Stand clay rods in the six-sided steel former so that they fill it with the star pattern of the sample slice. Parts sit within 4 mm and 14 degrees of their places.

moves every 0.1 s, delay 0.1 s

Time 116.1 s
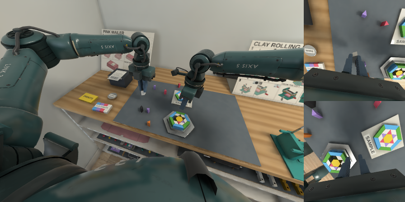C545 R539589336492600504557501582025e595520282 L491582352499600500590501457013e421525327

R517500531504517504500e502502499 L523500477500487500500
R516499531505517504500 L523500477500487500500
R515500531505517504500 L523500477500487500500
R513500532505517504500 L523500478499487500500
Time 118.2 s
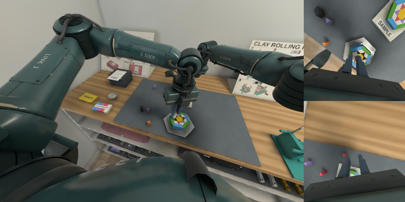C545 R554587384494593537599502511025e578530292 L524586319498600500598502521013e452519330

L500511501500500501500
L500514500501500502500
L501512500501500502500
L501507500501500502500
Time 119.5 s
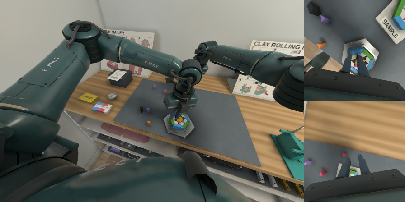C545 R554587384494593537599502511025e578530292 L525592319495600501598505521018e455522331

R495502502 L493492503500499500500
R486504505 L485493507500497499500
R479506507 L474496513500495499507
R478507507 L464498519500493499500
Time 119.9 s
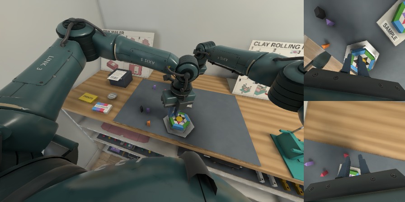C545 R550588386494593537599502511025e572532293 L520589322496600501597504524019e446520331

R483506505 L458500521500491499500
L455500521499490499500
L457500521499491499500
L461499519500492499500e460501488
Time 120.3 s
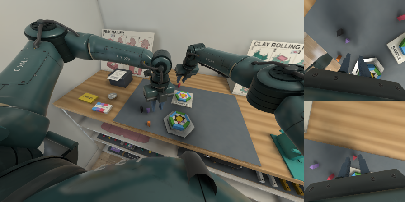C545 R545590387494593537599502511025e567534294 L501589331498600500593502537025e426522328

L468499516500494499500
L479499511500496500500
L489500506
L496500502
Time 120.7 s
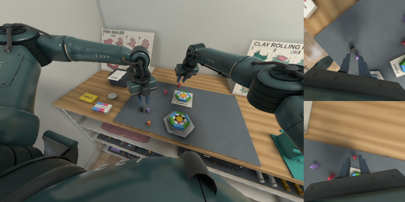C545 R545590387494593537599502511025e567534294 L489588337499600500589501545025e416523324

hold
hold
hold
hold
R500505500
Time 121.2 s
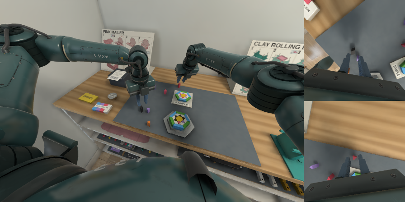C545 R545590387494593537599502511025e567534294 L488588337499600500589501545025e416523324

R500510501
R500512501
R500510500
R500507500
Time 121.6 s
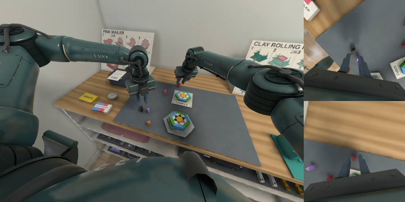C545 R545594387494593537599502511025e566536295 L488588337499600500589501545025e416523324

R500504500
R500502500
hold
R500500500500501499486
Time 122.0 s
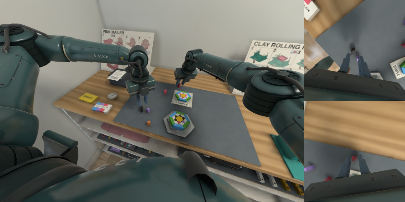C545 R545596387494593537599502511025e566537295 L489588337499600500589501545025e416523324

hold
R500499500500500500500
hold
R500500500
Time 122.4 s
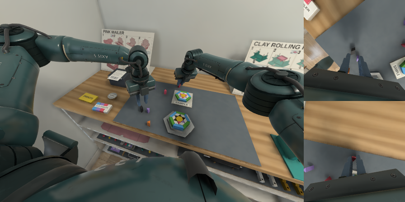C545 R545595387495593537599501511012e566537295 L488588337499600500589501545025e416523324

hold
hold
R500492500
R500482499
R500473496
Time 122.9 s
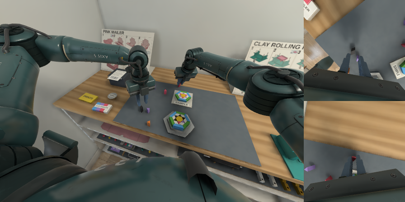C545 R545592387495593537599501511012e567535294 L489588337499600500589501545025e416523324

R499471491
R497478480500499500500
R496488467e537470485
R495495456500498500500e539469481
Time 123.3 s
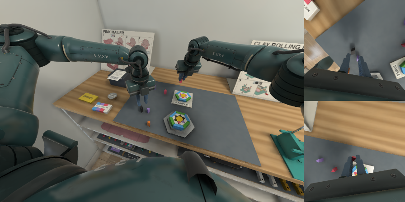C545 R543582378495593538599501511012e578523290 L488588337499600500589501545025e416523324

R493499450
R492500448499498501500
R493501448499497501500
R493501448
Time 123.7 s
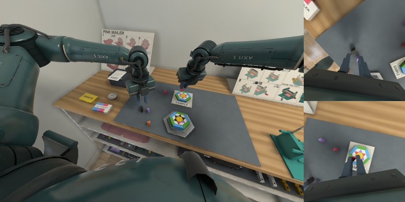C545 R540582356493593537599501515012e592513281 L488589337499600500589501545025e416523324

R492500448499498500500 L501500500
R492500448499498500500e513481481 L507503498
R493501448499498500500e510482482 L513505495
R493503452499498500500 L516506495
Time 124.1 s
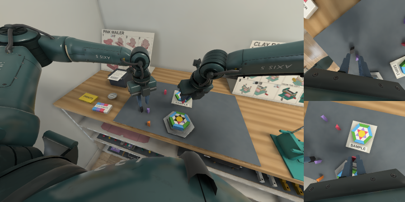C545 R537582333492593537598501518012e599504272 L491590336499600500589501545025e419523325

R494504458499498500500 L515506495
R496504470 L509504497
R497503482 L503501499
R498501491
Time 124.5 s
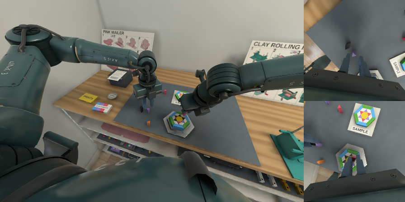C545 R535583319492593537598501519012e601502269 L496592335499600500589501545025e423523327

hold
R500500500500499500500
hold
R500501500 L500501500
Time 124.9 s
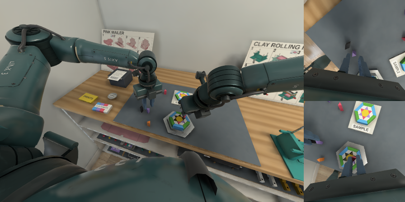C545 R535583318492593536598501520012e601502268 L496592335499600500589501545025e423523327

R500504500 L500504500
R500507500 L500508500
R500509500 L500509501
R500509500 L500509501
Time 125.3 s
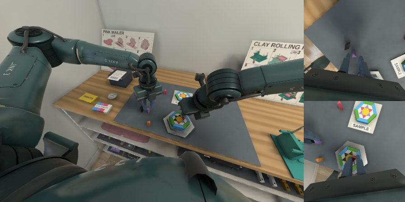C545 R535586318492593536598501520012e601503269 L496594335499600500589501545025e423525327

R500509500 L500506500
R500510500e496502504 L500504499500499500486
R500509500
R500506501
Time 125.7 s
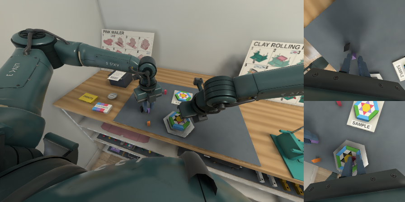C545 R535590318492593536598501520012e600504271 L496596334499600500589501546013e423526328

hold
hold
hold
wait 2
R500500500500500500505
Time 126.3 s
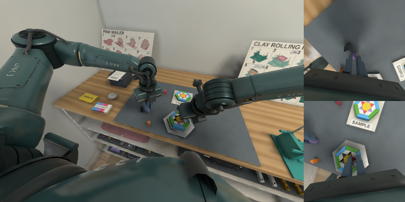C545 R535591318492593536598501520012e600505271 L496596335499600500589501545013e423526328

hold
hold
hold
R500498500 L500495500
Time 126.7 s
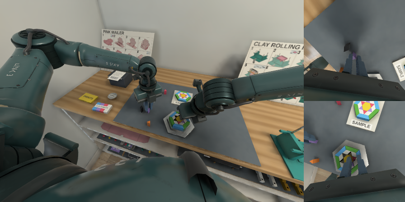C545 R535591318492593536598501520017e600505271 L496596335499600500589501545013e423526328

R501495501 L500487500
R506494505499499499500 L501478500500501500500
R515495511498497499500 L502472500500502500500
R525497518496496499507 L505474499500506500500
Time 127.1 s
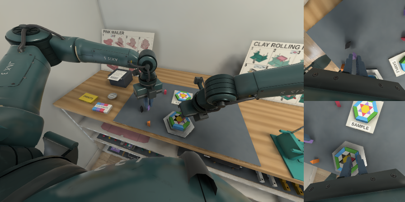C545 R538589321492593535597500522017e602505270 L496587335499600500590501544013e423522327

R534500525494494499500 L509483496500510500500
R539501529494493498500 L514492495500514500500
R542501531494493498500 L517498494500517500500
R543501532494492497500 L518500493500518500500e518497504
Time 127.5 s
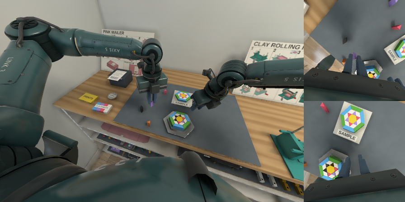C545 R555589333491596525595501531024e608511268 L502582332499600500597501525013e428520328

R542501531494492497500 L518500493500519500500e518496503
R540500530494493497500 L518500493500519500500
R538498529495493497500 L518500494500519500500
R531497523496494498500 L518501494500519500500
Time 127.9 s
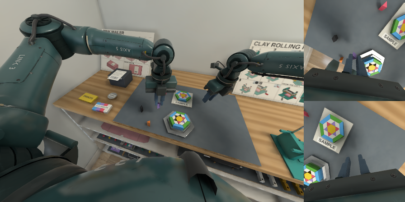C545 R573588347492599515591501542024e608518272 L510582329499600500600501496013e436519329

R521497515498496498500 L518500493500518500500
R511498508 L518500493500518500500
R504499503500499499500 L518500493500518500500
L518500494500519499500
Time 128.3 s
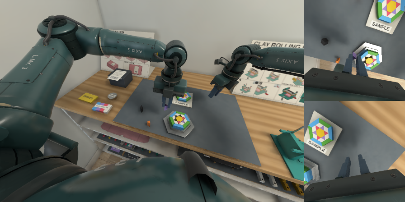C545 R579587351493599513589500545024e606520274 L518582326498600501595502468013e444520330

R500500500500500500500 L518500494500519499500
L518500493500518500500
R500500500 L518500493500518500500
L518502494500518500500
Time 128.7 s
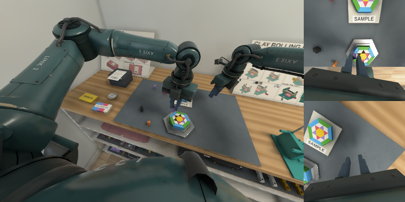C545 R579587351493599513589500545024e606520274 L526582324499600501582501442013e452521331

L516503494500517500500
L512503495500513500500
L508502497500508500500
L505502499500504500500
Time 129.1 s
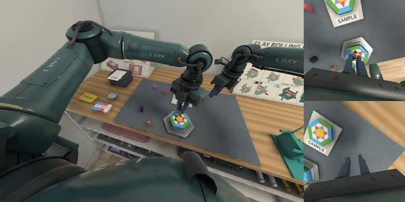C545 R579587351493599513589500545024e606520274 L531583321499600501568502427013e458522330

L502501500500502500500
hold
hold
L500504500
L500507500500499500500
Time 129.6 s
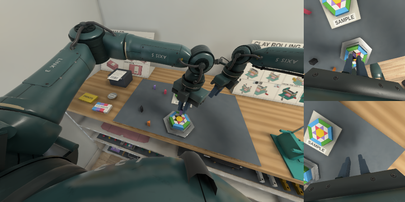C545 R579587351493599513589500545024e606520274 L532584321499600501567502426013e459523330

L500506500
L500504500
L500503500
L500503500
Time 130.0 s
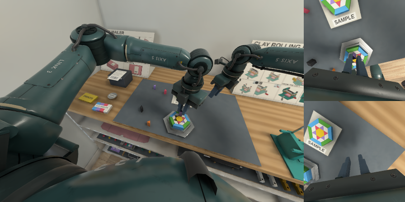C545 R579587351493599513589500545024e606520274 L532586322498600501567502426013e459524331

L500502500
L500501500
hold
hold
hold
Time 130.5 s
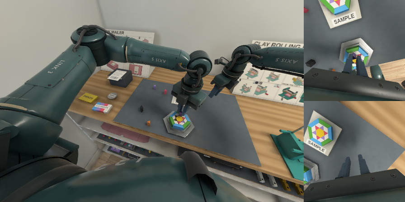C545 R579587351493599513589500545024e606520274 L532587321499600501568502426013e459524331

L500503500
L500506500
L500509500
L500509500
L500508500
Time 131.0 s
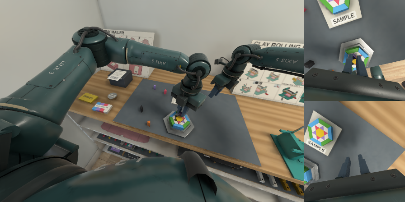C545 R579587351493599513589500545024e606520274 L532590322499600501568502426013e459526331

L500505500
L500503500
hold
hold
